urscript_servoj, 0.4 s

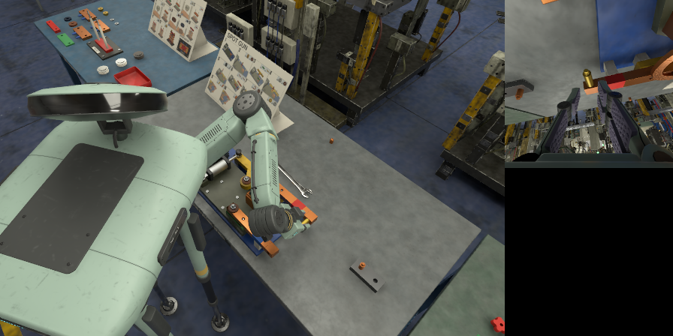R joints 36 116 79 127 -86 -109 -115, 263 -431 115, 54 -34 -77, 67 73 15, 30. Torso joints 614. Base. Camera -253 -421 1005, 60 17 -79, 27 -96 0
servoj([0.6264, 2.0212, 1.3857, 2.2183, -1.5090, -1.8964, -2.0016])
rq_move(192)
set_torso([0.614])
set_base([0.000, 0.000, 0.0000])

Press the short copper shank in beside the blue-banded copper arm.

servoj([0.6696, 2.0841, 1.4001, 2.0406, -1.4950, -1.8811, -1.3456])
set_torso([0.613])
set_base([0.000, 0.000, 0.0001])
